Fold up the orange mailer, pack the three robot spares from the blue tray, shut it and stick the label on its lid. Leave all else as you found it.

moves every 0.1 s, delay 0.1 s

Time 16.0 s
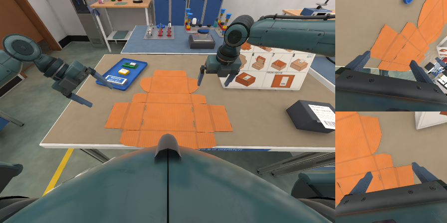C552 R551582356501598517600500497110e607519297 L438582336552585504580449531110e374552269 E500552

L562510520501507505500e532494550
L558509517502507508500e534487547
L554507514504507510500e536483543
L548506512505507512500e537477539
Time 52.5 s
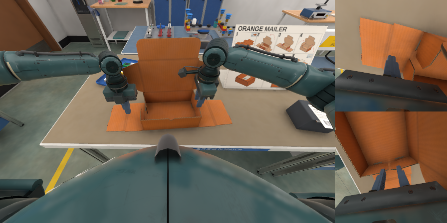C552 R534592338499600506494494600031e602545302 L454601332501599490600500507000e394530299 E500552

L447501501506500501500
L453508502505500501500
L462521503505500501500
L474527503
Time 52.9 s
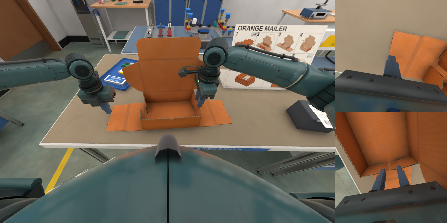C552 R534592338499600507494493600031e602544302 L433602332501600498600500506000e380530284 E500552

L487525502
L497517501
hold
L500510501500500500500
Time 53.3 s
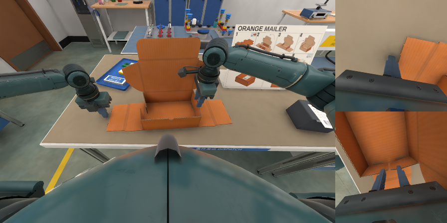C551 R534592338499600507494493600031e601544302 L427609332500600500600500506000e377533281 E500552

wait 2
R501509499500500500505 L504505500
R500507501502500500500 L507501500
R500507501502500500500 L508501500e502495503
Le502496503
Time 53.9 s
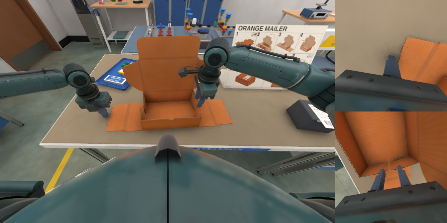C552 R534591338499600509494491599034e602544302 L428609332499600500600501506000e378533281 E500552

hold
hold
hold
hold
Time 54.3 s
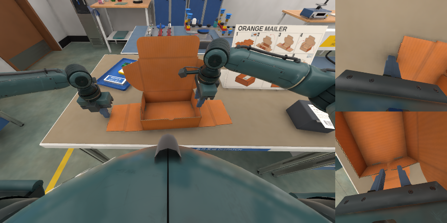C552 R534592338499599511494489599035e603544301 L429609332499600500600501506000e378533281 E500552

hold
L506501501
L510500501
L508498501
L505495501500500498500
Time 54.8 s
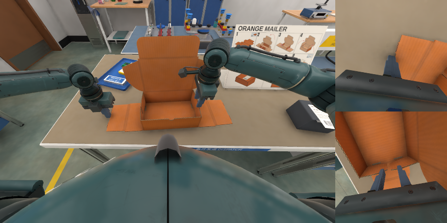C552 R534591338499599511494489599034e603544301 L431609332499600500600501507000e379533282 E500552

R501508499 L504492502500500491500
L505490502501500484500
L505488502502500480500
L506487501502500479500
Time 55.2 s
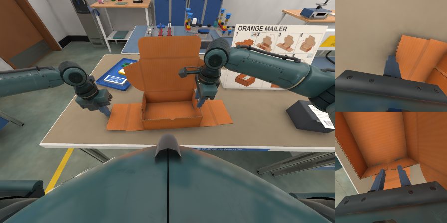C552 R534592338499599511494489599034e603544301 L432606332513599501599487507000e377533279 E500552

L508486502502500479500
L510486502502501479500
L513487502502501479500
L515488502502500479500
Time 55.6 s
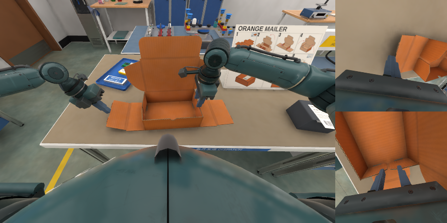C552 R534592338499599511494489599034e603544301 L435600332541591503591459506000e372535270 E500552

L518490502501500479500
L519492502501500480500
L520496502501500486500
L518502503501500493500
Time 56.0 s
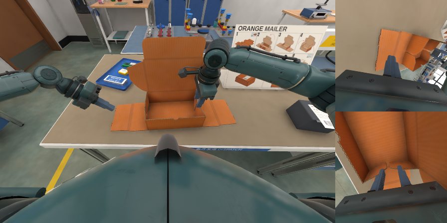C552 R534592338499599510494490599035e603544301 L442597332565576505576435505000e371537266 E500552

L516517502500500497500
L513526502500499500500e505503512
L511510501501498506500e504495510
L511485501504496513500
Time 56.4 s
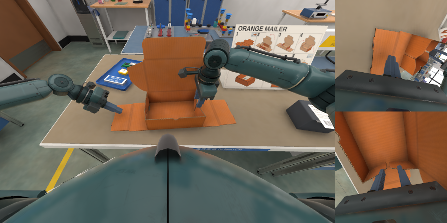C552 R534592338499599510494490599035e603545301 L448604333567574505574433505000e372539269 E500552

L512475500505495516500
L513477500506495516510
L515481501506496516507
R501506500498500499500 L516484501506496516518
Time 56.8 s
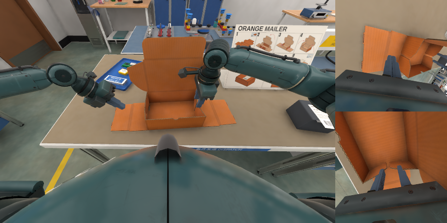C552 R534592338499599510494489599035e603544301 L453594333549586516587450505004e373533272 E500552

R501506499495500499500 L515487501507496516500
R502505498492500499500 L514490501507496516527
R502505498490500499500 L514492502507497516500
R501505498490500499500 L513493502508497515531
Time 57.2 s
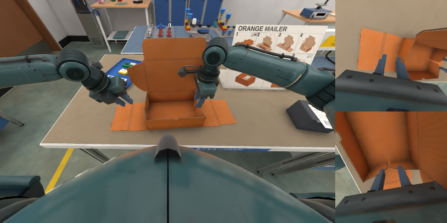C552 R534592338499600504494496600036e601544302 L460588334526593527596471506031e379527282 E500552

R501505498493500499500 L512496501509497515500
L510498501509498515535e525484525
R501506498 L508501501510499514500
R501506498498500500500 L506503501510499512500
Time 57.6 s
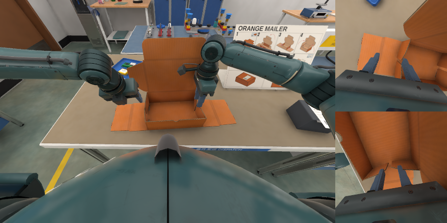C552 R534591338500600497494503600036e599544303 L465586334505592540599492506067e389521293 E500552

L508507501507499508500
L511511501503500503494
L511513501
L510514501499500500485
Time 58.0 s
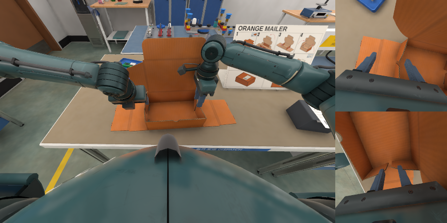C552 R534591338500600497494503600036e599544303 L468589334496588548600501507075e397520300 E500552

L510514501
L509515501500500500487
L507516501
L505517501500500499483
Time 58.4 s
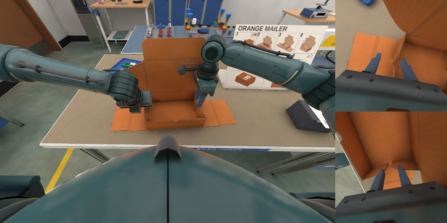C552 R534591338500600497494503600036e600544303 L472595335496588547600501507052e402523304 E500552

L504516501
L504515500499500500489
L503515500e505505504
L501515500
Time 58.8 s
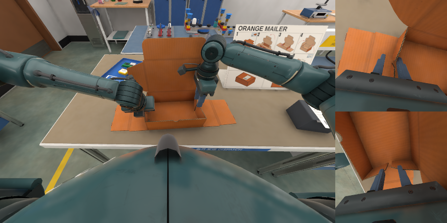C552 R534591338500600497494503600036e600544303 L474602335497588547600500507032e404528306 E500552

L500509501
hold
hold
L500501500500500500486
hold
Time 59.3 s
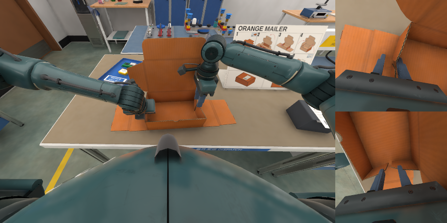C552 R534591338500600497494503600036e600544303 L474605335497588547600500507032e405529307 E500552

L500500500
hold
L500499501500500500482
L499499501
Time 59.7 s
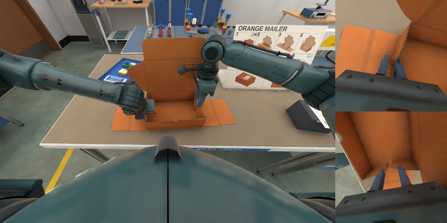C552 R534591338500600497494503600036e600544303 L474605335497588547600500507018e405529307 E500552

L497499500
L498498499
L498498499
hold
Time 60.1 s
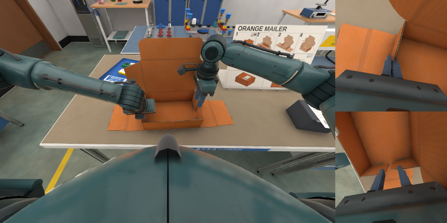C552 R534591337500600497494503600035e599544303 L473604335495588547600501507003e405529307 E500552

L499499499
L498501500
L498503500
hold
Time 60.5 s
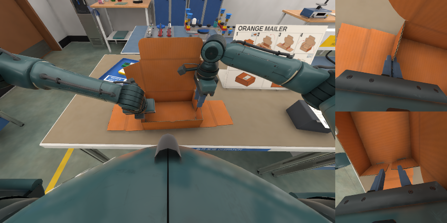C552 R534591337500600496494504600036e599544303 L473604335495588547600501507003e405529307 E500552

hold
L499501499500501499521
hold
hold
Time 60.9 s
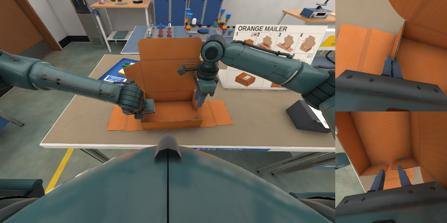C552 R534591337500600496494504600035e599544303 L473605335496588547600501507008e405529306 E500552

L500501501
hold
hold
L500497500499500500500
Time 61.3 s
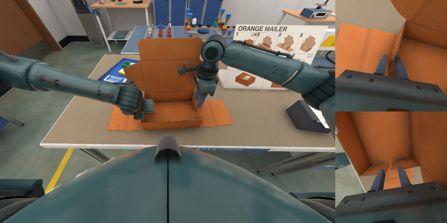C552 R534591337500600496494504600035e599544303 L473605335497588547600500506024e404529306 E500552

L500479497495500500500
L498460494491501500492e491473491
L488457494488501500500e482472484
L475467496486501499479e474481477
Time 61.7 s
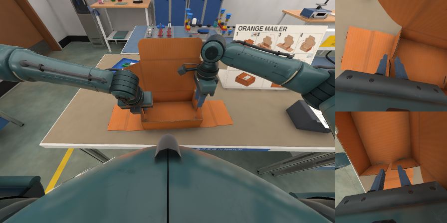C552 R534591337500600496494504600035e599544303 L472594333497592540600500506017e402524304 E500552

L462483500486501499500
L452498503487501499500
L449511503488500499500
L449518502488500500500
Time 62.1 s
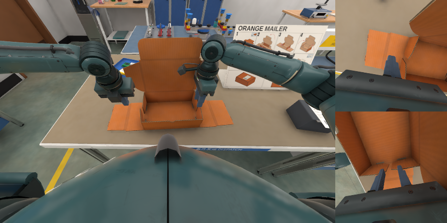C552 R534591337500600496494504600035e599544303 L455588333499598521600500505000e389520293 E500552

R501507500501500500500 L451522501488500500500
R501508500504500500500 L453525501488500500500e484511481
R502509500505500500500 L463531502491500500500e491510489
R502510499505500500500 L476537503494500500500e497510497
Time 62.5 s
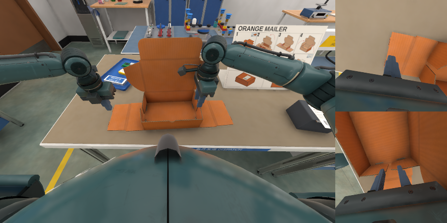C552 R534592338500600501494499600034e600545303 L435598333500600504600500505000e380527283 E500552

R502512498 L489533502
R502515497 L497523501
L500511501
hold
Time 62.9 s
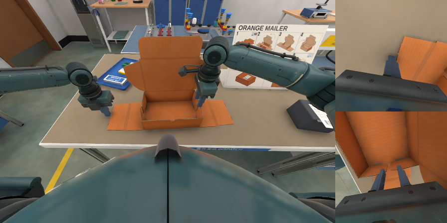C552 R534591338499600506494494600033e602544302 L430609333500600501600500505000e379530283 E500552

hold
R501514497 L502502500
L504501500
L507501500
L509500500
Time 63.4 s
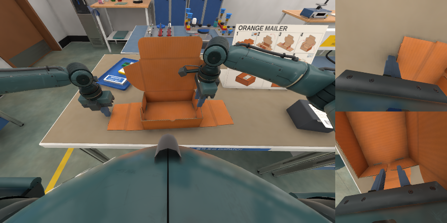C552 R535591338499600506494494600033e602544302 L430609333499600501600500505000e380530283 E500552

L508497500500500498500
L506495501500500495500
L507492501500500488500
L508490501501500482500
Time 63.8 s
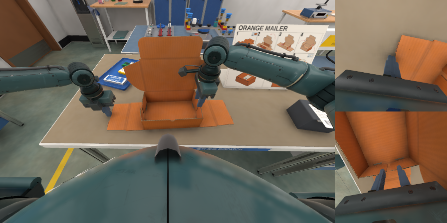C552 R535591338500600506494494600033e602544302 L432608333501600501600498505000e380530283 E500552

L509489501501500480500
L510488502501500479500
L513488502501501478500
L512487502502500478500
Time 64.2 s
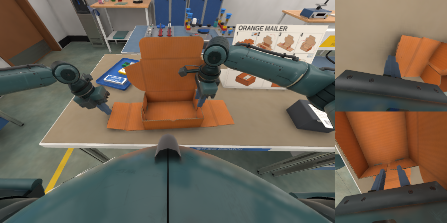C552 R535591338500600506494494600033e602544302 L434604333527596502596473505000e375532275 E500552

L514487502502500479500
L516488502501500480500
L513492502500501487500
hold
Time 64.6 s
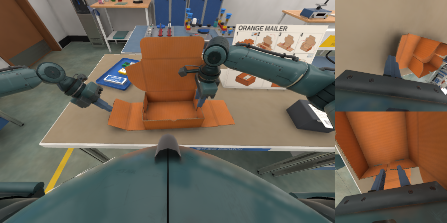C552 R535591338500600506494494600033e602544302 L438599333553585503585447504000e372535269 E500552

L505501502500500499500
hold
L505502501500500498500
R501512498 L512498502500500493500e500499501
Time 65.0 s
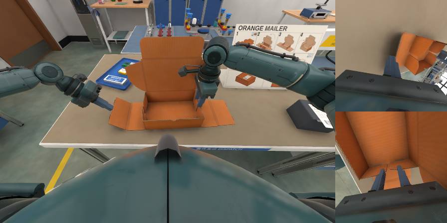C552 R535591338500600506494494600033e602544302 L439597333557582503582443504000e371535268 E500552

R501509498 L519494502500500488500
L523496502500500490500
L520502501500500494500
L518516501
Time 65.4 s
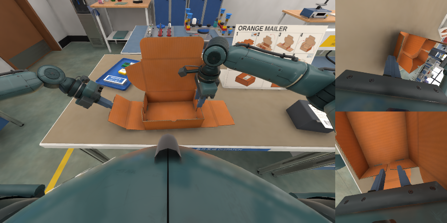C552 R534591338500600505494495600034e602544302 L445596334566575504575434504000e372536269 E500552

L515526502501500500500
L514510502502498506500
L513486501504496513500
L514474501505495516500
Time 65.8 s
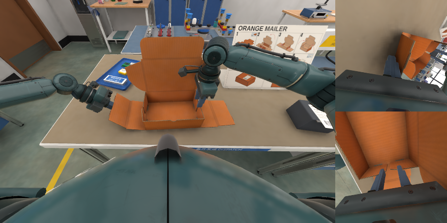C552 R535591338500600505494495600034e602544302 L451603334565576505575434504000e374538272 E500552

L514477500506495516510e507478512
L515480500506496516507
L516483500507496516515
R502509498499500500500 L516487501507496516500
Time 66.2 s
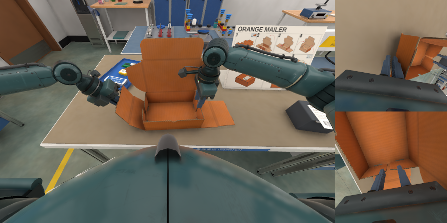C552 R535592338500600505494495600034e602545302 L456594334546587516588453504010e376530277 E500552

R502508499 L515489501508496516527
R502507499500500500500 L514491501508497516500
R503506499 L513493501508497516540
L512495501509498515536e526481524
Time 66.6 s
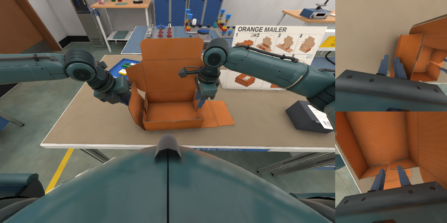C552 R535592338499600506493494600035e602545302 L463588334524593528596473504021e383523286 E500552

L511498501510498515540
L508501501510499514540
L507504501510499512500
L509508501507500508500
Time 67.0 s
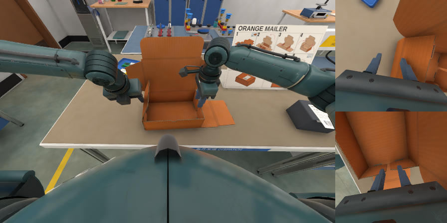C552 R535591338499600506494493600035e602544301 L467586335503591542600494505057e394516296 E500552

L512513501502500503508
L513516501
L511518501499501500488
L511521501
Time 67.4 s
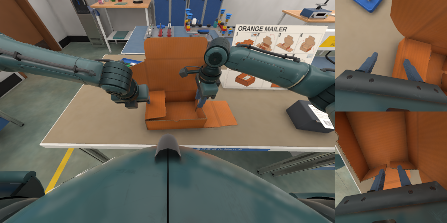C552 R535592338499600507494493600035e602544302 L471588335498588548600500506073e401516302 E500552

L509524501498500501489
L507530501
L503536500495500503487
R500502503499500500500 L500502503499500500500
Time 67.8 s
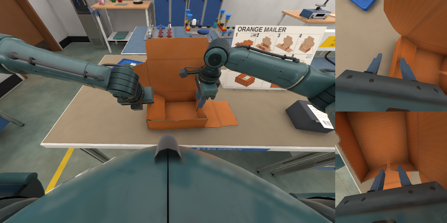C551 R535592338499600507494493600036e602545302 L475590336500586551600497505050e404518305 E500552

L497502503499500501511
hold
hold
hold
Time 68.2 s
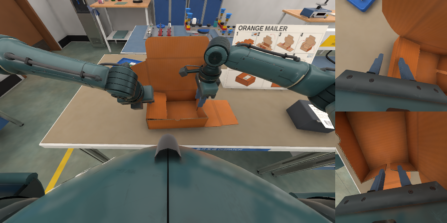C552 R535591338500600507494493600036e602544302 L475589336501585552600495505048e403518303 E500552

hold
hold
hold
hold
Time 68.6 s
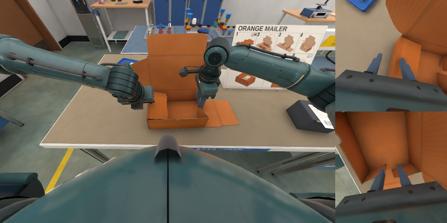C552 R535592338499600506494494600036e602544301 L475589336501585552600496505050e403518304 E500552

hold
R502492500 L499507500
R505484500500501500464 L499508500
R513483500500508500500 L499509500
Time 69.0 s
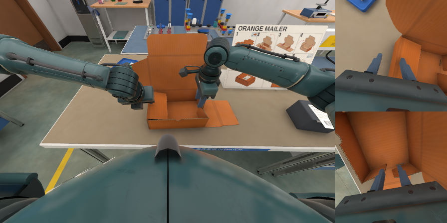C552 R535591338500600506494494600036e602544301 L475589336501585552600496505050e403518304 E500552

R521489500500516501500
R525493500499520501500
R525495500499521501500
R525499500499520500500
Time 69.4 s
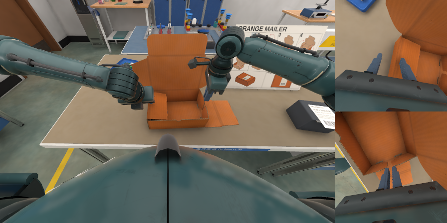C552 R543585337500600506512494599004e607542298 L475589336501585552600496505050e403519304 E500552

R526502501499520500500
R526504502499520500500
R525506503499520501500
R525507503499520501500
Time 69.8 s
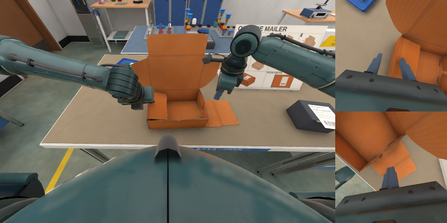C552 R553585337501600505541495591000e614542292 L476589336501585552600496505050e403519304 E500552

R525508503499521500500
R525508503499521500500e511498487
R525508503499520500500
R525508503499520501500
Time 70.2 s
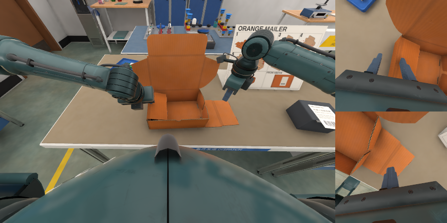C552 R564588338501600504566497575000e618542287 L476589336501585552600496505050e403519304 E500552

R525510503499520501500
R523511503499520501500
R520513503499520500500
R518516503499520500500
